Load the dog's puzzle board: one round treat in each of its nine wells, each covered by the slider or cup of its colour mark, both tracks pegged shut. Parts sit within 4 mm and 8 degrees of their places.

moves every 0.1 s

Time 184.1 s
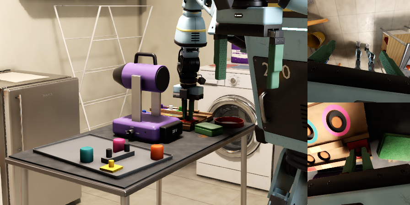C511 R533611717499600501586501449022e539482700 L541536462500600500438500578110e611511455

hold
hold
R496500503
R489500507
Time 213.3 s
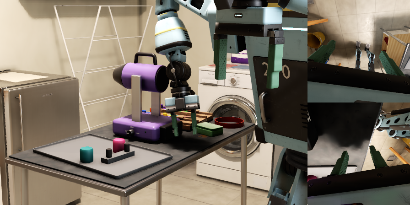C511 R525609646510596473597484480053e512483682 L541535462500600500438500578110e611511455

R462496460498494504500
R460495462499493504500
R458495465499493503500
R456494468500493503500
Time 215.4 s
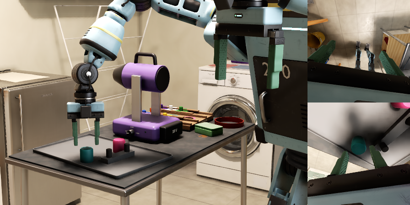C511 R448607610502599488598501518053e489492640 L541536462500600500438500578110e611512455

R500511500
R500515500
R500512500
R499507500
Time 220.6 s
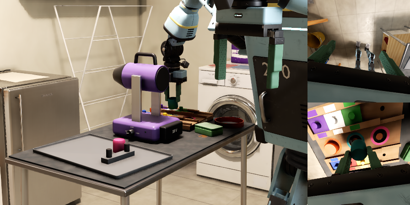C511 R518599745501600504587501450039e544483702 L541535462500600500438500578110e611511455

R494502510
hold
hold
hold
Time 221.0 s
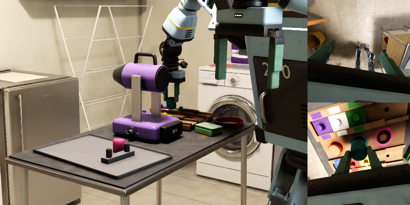C511 R517599747501600505586501449039e543485703 L541535462500600500438500578110e611511455

R500512500
R500524499
R500523499500499500500
R500513500
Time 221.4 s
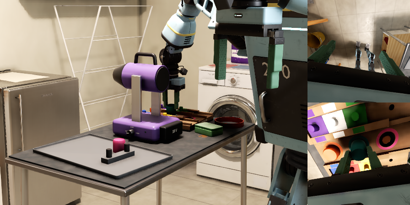C511 R517607747501600504587501450039e541490705 L541535462500600500438500578110e611511455

R500506499
R499503497
R499501498497500502500
R500502500493500504500
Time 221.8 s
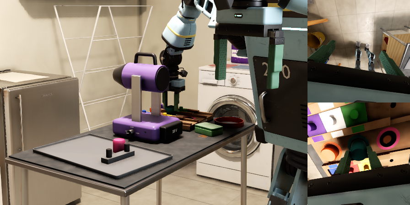C511 R517608746500600502586501450039e541492705 L541536462500600500438500578110e611511455

R501504502491500505500e523514511
R501506502491500505500
R501507502494500504500
R501508501496500502500
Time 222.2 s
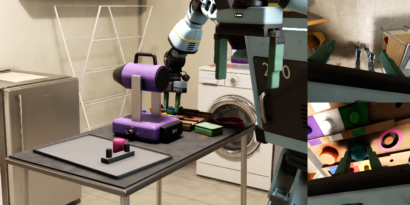C511 R518611747493599490586501450039e549498710 L541535462500600500438500578110e611512455

R501506501498500501500
hold
hold
hold
R500500500500500500510
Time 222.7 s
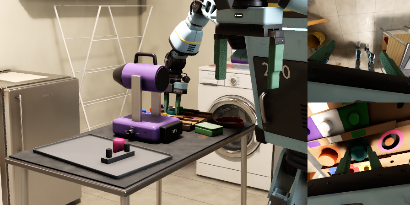C511 R518612747492599489586501450039e550500710 L541536462500600500438500578110e611512455

hold
hold
hold
R500499500
R500492500
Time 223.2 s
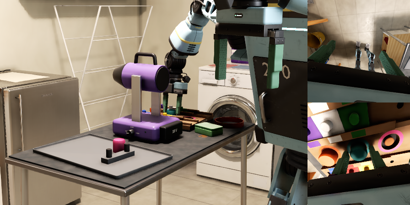C511 R518612747492599489586501450049e550500710 L541536462500600500438500578110e611512455

R501484498
R505475492
R510470484500499499500
R518478470
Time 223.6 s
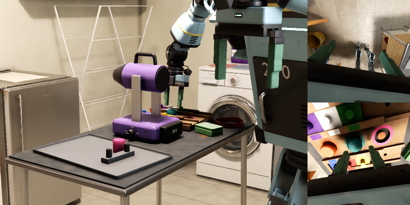C511 R520602743493599489587501450049e552490708 L541535462500600500438500578110e611512455

R524491459499498498504
R526501455499498498500
R526506454499498497500e504483492
R525508453498498496500
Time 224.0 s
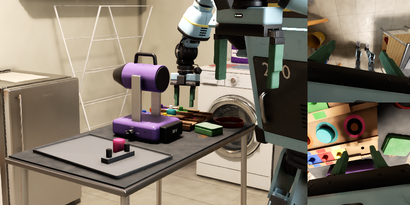C511 R531601725497599489588498453053e556479703 L541535462500600500438500578110e611511455

R524509452498497495500
R521509452498497495500
R517509451498497495500
R514507449498496495500
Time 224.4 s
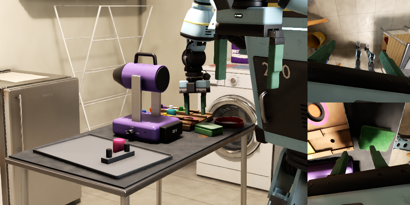C511 R540605704504599486590490456053e549476700 L541536462500600500438500578110e611511455

R510505448497496495500
R504504447497497496500
R497505447497497497500
R489505448497496499500
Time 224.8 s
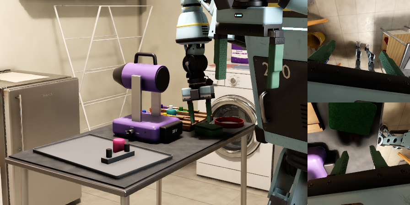C511 R543607681511598483591483462053e533477694 L541535462500600500438500578110e611511455

R482505451497496500500
R476504453497497500500
R472503454497497501500
R469502456497496502500
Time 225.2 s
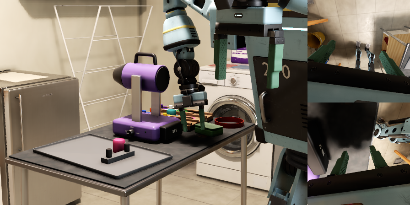C511 R534609660512597480593482468053e517481685 L541535462500600500438500578110e611511455

R466501457498496503500
R464499459499496504500
R462498461499495504500
R459496464500494504500
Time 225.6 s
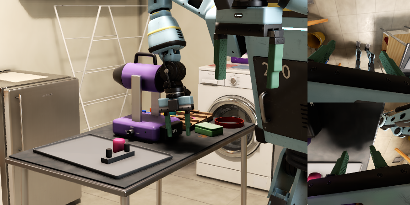C511 R519609642509597480596486474053e505481671 L541535462500600500438500578110e611511455

R457495468501494505500
R453493477502495506500
R449492488503494506500
R447493498503494505500
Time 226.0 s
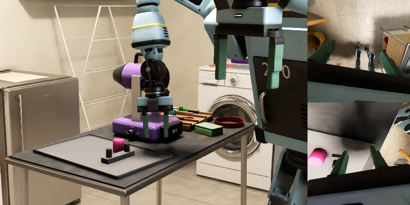C511 R499606632503599484598494483053e499476653 L541535462500600500438500578110e611511455

R447495505503495505500
R449499510503495504500
R454503512502495503500e494509498
R464505510
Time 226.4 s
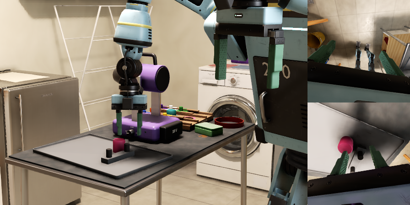C511 R477606634499599487600500490053e497477647 L541536462500600500438500578110e611512455

R477505506500499501500
R489502502500499501500
hold
hold
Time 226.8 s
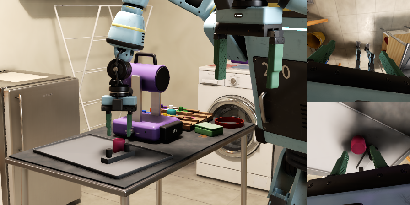C511 R471607636499599487600500492053e496479648 L541535462500600500438500578110e611511455

hold
R500508501
R500515500
R500515500
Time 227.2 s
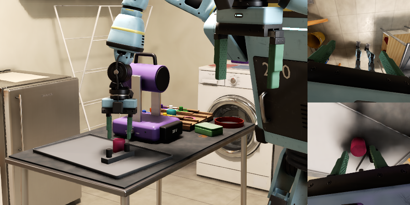C511 R471610636498599488600501492053e494482648 L541536462500600500438500578110e611512455

R500510500
R500506500
hold
R500501500
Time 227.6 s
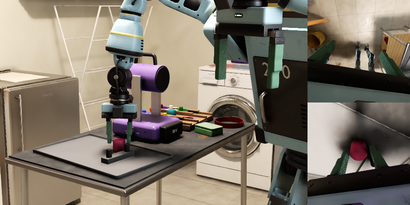C511 R471613636498599487600501492053e493485648 L541535462500600500438500578110e611512455

R500501500500501500481
hold
hold
hold
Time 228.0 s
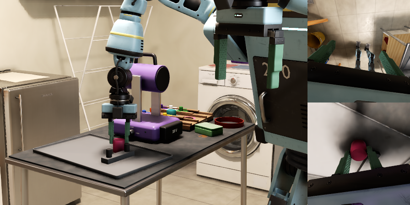C511 R471613636498599487600501491039e493485648 L541535462500600500438500578110e611512455

R500498500500500500492
R500492500
R501483500
R503469499500500500504
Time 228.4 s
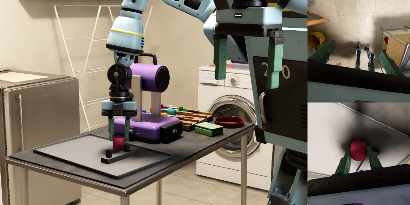C511 R471610636498599487600501491039e495482648 L541536462500600500438500578110e611512455

R510461497500500499500
R527471492498501498500
R544485488497501496500
R551495487495502493500
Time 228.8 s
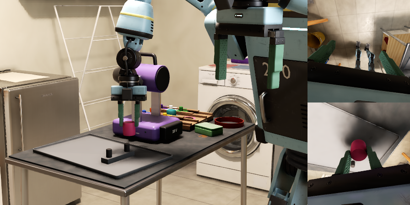C511 R482598633501599485599498490039e502470648 L541536462500600500438500578110e611512455

R552499487492502491500
R554501488490502489500
R554501490489502488500
R555502495488503487500
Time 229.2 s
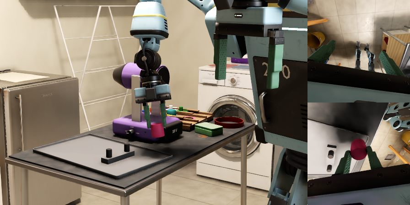C511 R505598629515595472597481488039e506471660 L541536462500600500438500578110e611512455

R555503500488503487500
R554503508490502488500
R551503516493502489500
R547503525496503491500
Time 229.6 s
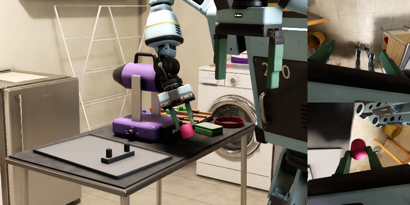C511 R529599632530586458592462488039e511478677 L541535462500600500438500578110e611512455

R541503533500503493500
R534502541504503496500
R527501546506503499500
R521499550509504501500
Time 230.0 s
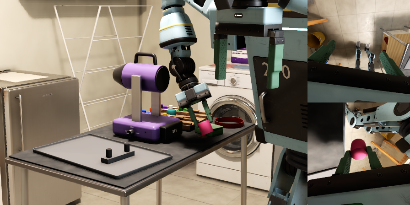C511 R544600649532585459589457482039e519478685 L541536462500600500438500578110e611512455

R516499554511504502500
R509498555512504504500
R504497556513505505500
R500497557513505506500
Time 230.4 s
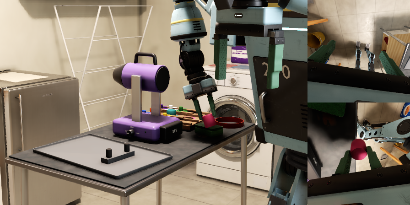C511 R548599672525592471589467469039e529472688 L541536462500600500438500578110e611512455

R497498557513504506500
R493498555513504506500
R490498555513504507500
R489498555511504507500e519498508
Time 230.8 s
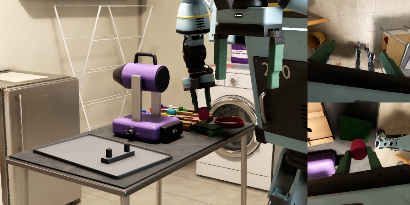C511 R545598696514598488589482459039e536468690 L541536462500600500438500578110e611512455

R488499555510503506500e517502510
R487501555510503506500
R487502553509504506500
R487503550506503504500
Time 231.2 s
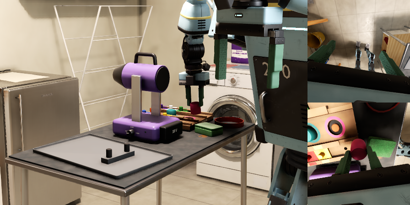C511 R539598720504600501588497452039e543471695 L541536462500600500438500578110e611511455

R487503548504503503500
R490503536503502501500
R495503523
R498501511
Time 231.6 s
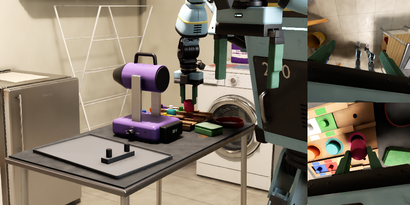C511 R535599736502600505587501450039e543477698 L541535462500600500438500578110e611511455

R499500503
hold
hold
hold
hold
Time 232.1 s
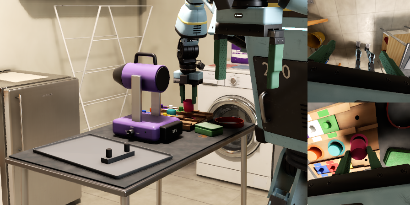C511 R534600737502600505587501450039e543477699 L541535462500600500438500578110e611511455

R500512499500500501500
R500523499
R499522499
R499514500
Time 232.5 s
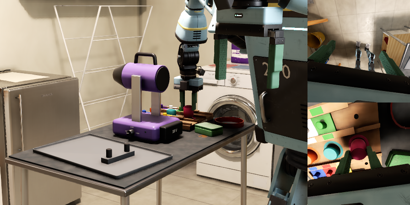C511 R534607736501600504586501450039e542482702 L541535462500600500438500578110e611511455

R499506498
R499502497499500500500
R499501498496500502500
R500502500494500504500
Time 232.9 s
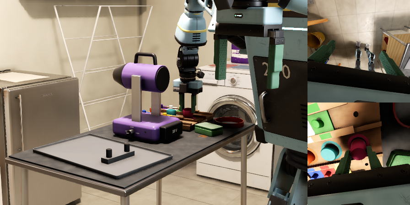C511 R534608736500600502586501450039e543484703 L541536462500600500438500578110e611511455

R501503501492500505500
R501506502491500505500
R501508502493500504500
R501509501
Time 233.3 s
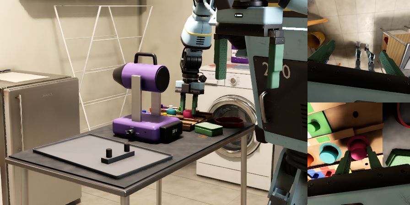C511 R535611736493599490586501450039e551489707 L541535462500600500438500578110e611511455

R501505501499500501500
R500502500
hold
hold
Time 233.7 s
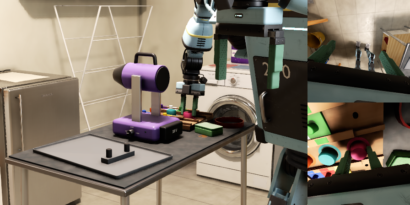C511 R535612737492599489586501450039e552490708 L541536462500600500438500578110e611511455

R500500500
hold
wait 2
R500500501500500500510
hold
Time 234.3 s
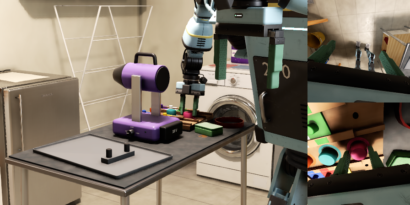C511 R535612737492599489586501450049e552490708 L541536462500600500438500578110e611511455

hold
hold
hold
R500494500
R500486499
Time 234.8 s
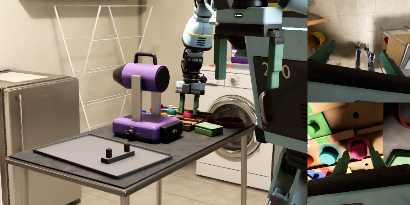C511 R535610737492599489586501450049e552489707 L541535462500600500438500578110e611511455

R502476492500500499500
R504470482
R507477468499498498500
R510490455498496496481
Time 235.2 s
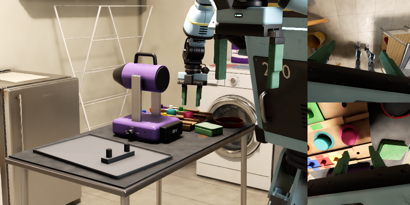C511 R537600726495599489587499452049e552478702 L541535462500600500438500578110e611511455

R511501449498496495500
R510506447497496494500
R509508447496496494500
R508509447496496494500
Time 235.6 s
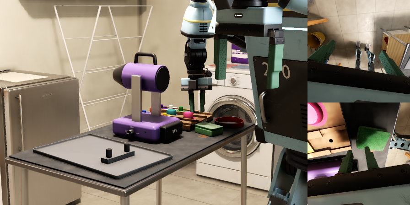C511 R542603704505599485590489457030e545473697 L541536462500600500438500578110e611511455

R506509447497495494500
R503509447497495494500
R499506447496495495500
R495503447496495495500
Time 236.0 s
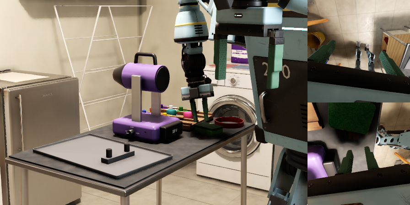C511 R543606681514597481591480465030e533475693 L541535462500600500438500578110e611511455

R491502447496494495500
R487503448497494496500
R483502451497494497500
R479501453497494497500
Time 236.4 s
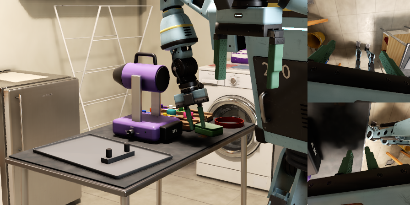C511 R537607658522595479593472474030e516479683 L541535462500600500438500578110e611511455

R474501455497494498500
R470501456498494499500
R465500459498493500500
R462498462498493501500
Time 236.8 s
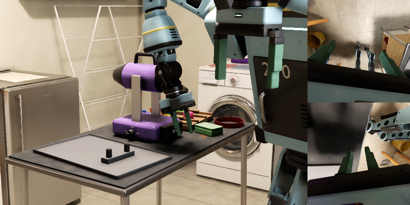C511 R524607640527594479594470485030e502480664 L541535462500600500438500578110e611511455

R458497466499493502500
R455496470500492502500
R452496473500492503500
R451495477501492505500e497494466
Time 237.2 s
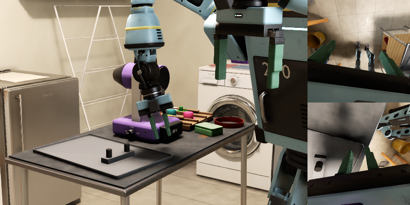C511 R505605627525595483596473496030e496477644 L541536462500600500438500578110e611511455

R450495480502492506500e499495477
R450496482503491507500e499498488
R450497482504491509500e498502493
R451499483505491511500e497504495
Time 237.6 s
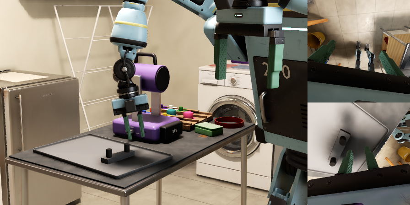C511 R484604618516598491598485508030e496476636 L541536462500600500438500578110e611511455

R453501482506492512500e495508493
R456505481506493513500e493511491
R465508484505495511500e492513490
R477508488503497506500e493512493
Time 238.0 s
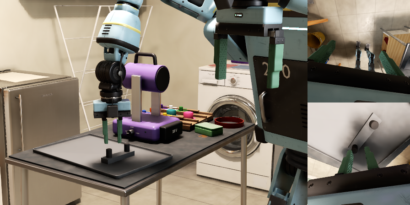C511 R467606610501600499599500516030e493481633 L541535462500600500438500578110e611511455

R489506493501498503500e496508495
R497504498e498504498
hold
hold
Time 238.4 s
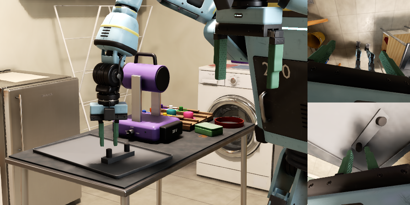C511 R466607609499600499598501518030e492483632 L541535462500600500438500578110e611511455

R500508501e496507501
R500515501e495513501
R500515501e494514502
R499509499500500500500e496510502
